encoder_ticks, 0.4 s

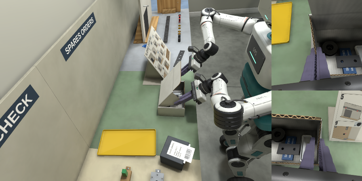R joints 97 33 -102 126 -132 85 103, 495 -101 139, 66 -1 -76, -7 -100 -5, 10. L joints 94 30 -112 129 -149 87 115, 497 102 111, 77 2 -64, 7 -100 5, 2. Torso joints 386. Base. Camera 499 794 891, 23 -69 -69, -97 -18 -14
3147,2425,887,3485,551,3012,3224,10,3118,2389,773,3513,355,3038,3352,2,386,0,0,2048

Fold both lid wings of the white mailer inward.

3155,2428,896,3486,575,3014,3210,14,3118,2391,773,3514,355,3035,3352,0,386,0,0,2048
